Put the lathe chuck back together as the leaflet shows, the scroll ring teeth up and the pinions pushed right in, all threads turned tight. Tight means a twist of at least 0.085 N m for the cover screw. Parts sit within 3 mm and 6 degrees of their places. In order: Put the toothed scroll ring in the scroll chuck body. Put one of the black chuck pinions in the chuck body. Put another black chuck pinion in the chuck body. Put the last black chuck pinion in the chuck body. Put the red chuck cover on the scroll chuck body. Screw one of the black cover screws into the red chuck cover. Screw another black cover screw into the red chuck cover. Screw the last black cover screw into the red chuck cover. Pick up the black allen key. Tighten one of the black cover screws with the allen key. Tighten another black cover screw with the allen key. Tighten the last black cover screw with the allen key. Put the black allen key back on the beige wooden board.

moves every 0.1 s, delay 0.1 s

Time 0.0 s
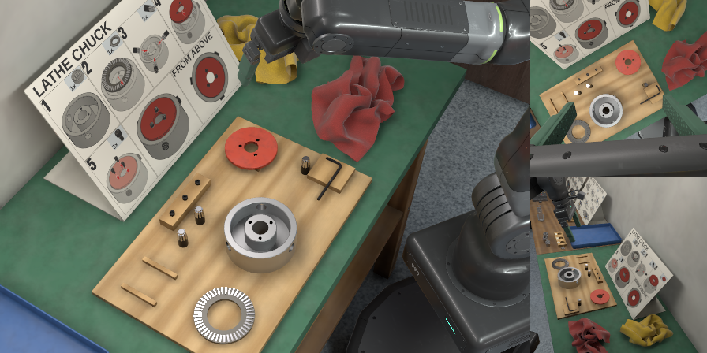C553 R502694446478593529583503556110e606654427

hold
R500503500
R500509500e500509500
R500516500e500518500
R501518499e500521500
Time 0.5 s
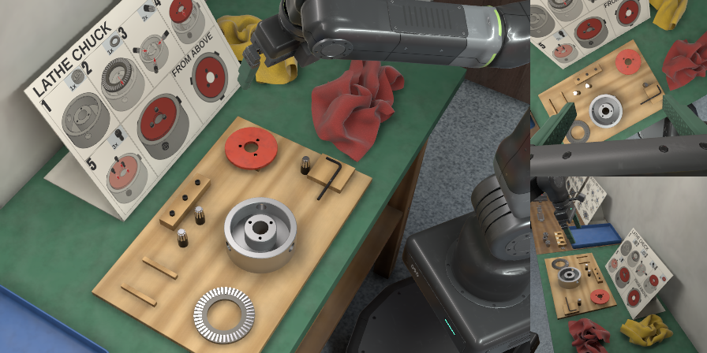C553 R502696446478593529583503556110e606655427

R501513499e500515500
hold
hold
R500500500
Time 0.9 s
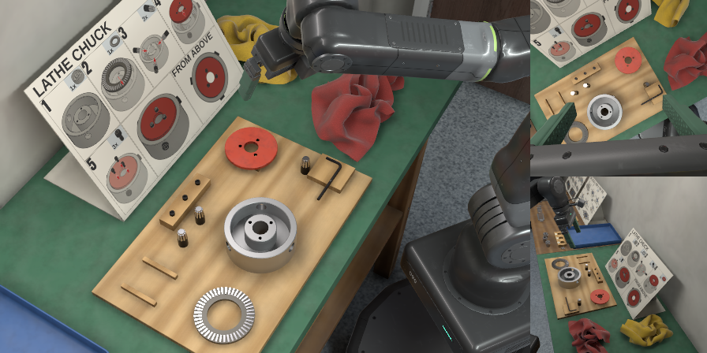C553 R502702446478593529583503556110e606662427

hold
hold
R499504493497505503500
R498510485494512506500
R496517475490520510500
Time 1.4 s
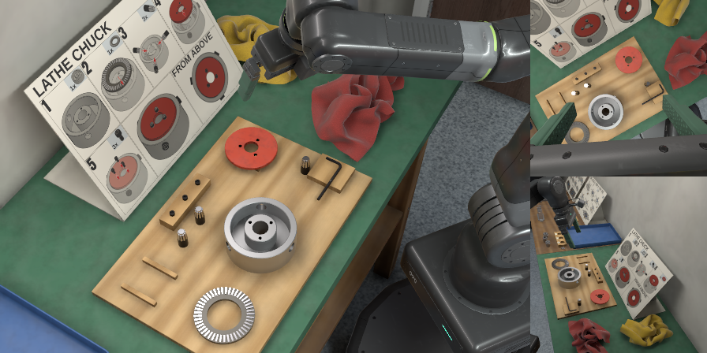C553 R502702445477593528585505553110e606662427

R494524467485528513500
R493531460481535514500
R493537456477538513500
R493542455475539512500
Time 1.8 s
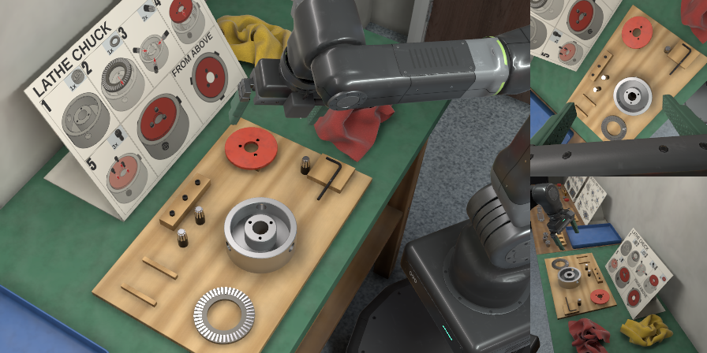C553 R500711434471593521595525520110e608662428

R493544456474539509500
R494546458474538506500
R494548459474537504500
R494548461475535503500
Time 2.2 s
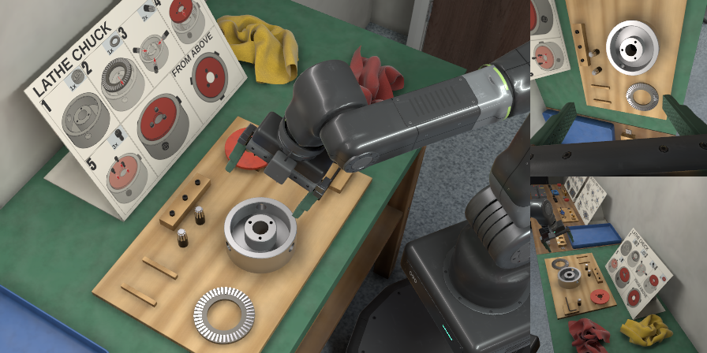C553 R497729415464593506582535455110e607662429

R494548463476533501500
R494546468479529499500
R494541475483523499500
R493531485490514499500
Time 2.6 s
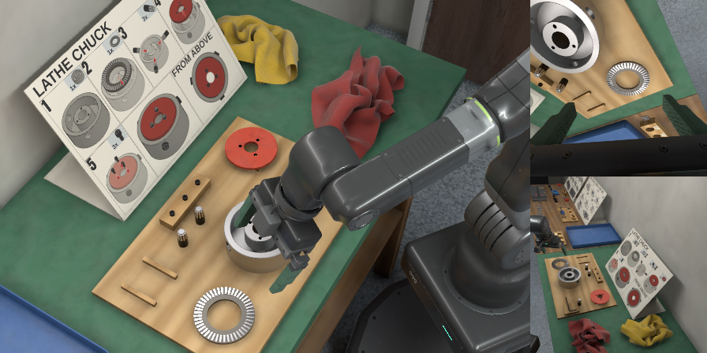C553 R494752397461592491541509409110e598661425

R494521493496505500500
R496511498
R498504500
hold
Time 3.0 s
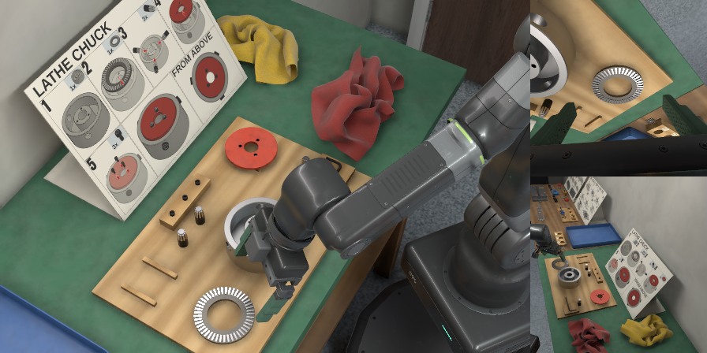C553 R491762393460591488529500404110e591662421

R500500500
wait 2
R495504499500501500500
R489510497499502500500
R483520496499502500500
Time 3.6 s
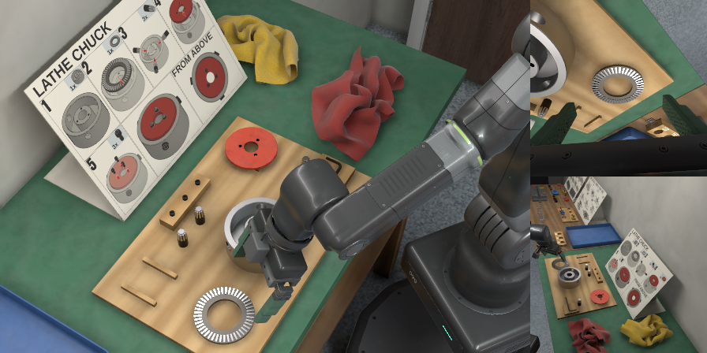C553 R491763393460591488529500404110e590662421

R480527495500502501500
R481531495
R485530496
R490523497
